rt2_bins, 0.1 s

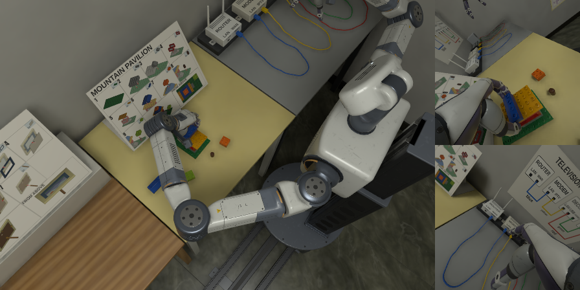R 402 -400 255, 0 0 -100, 100 0 0, 96, tips 15 -12 123, 21 106 124, 4 106 125, -13 107 122, -28 104 102. L 534 192 85, -1 0 -100, 8 100 0, 63, tips 17 -5 124, 24 -84 125, 6 -83 125, -11 -43 56, -22 -41 51. Base. Camera 148 585 1252, 21 -32 -92, -83 -56 0

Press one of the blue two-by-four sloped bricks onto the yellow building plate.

0 128 128 128 128 128 128 0 128 128 128 128 128 128 128 128 128 128 128 128 128 128 128 128 128 128 128 128 128 54 128 128 128 128 128 128 128 128 128 128 129 131 128 129 132 128 128 128
